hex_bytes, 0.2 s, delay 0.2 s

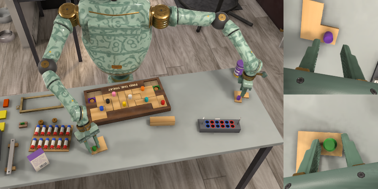R -235 1302 754, 29 88 -38, -79 0 -61, 37. L 581 1247 1090, 1 100 0, -18 0 -98, 37. Base. Camera 2195, 0 76 65, 100 -1 0

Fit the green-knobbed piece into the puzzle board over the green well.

7FF7FB7FE800800800FFF800800800800800800A99800800800
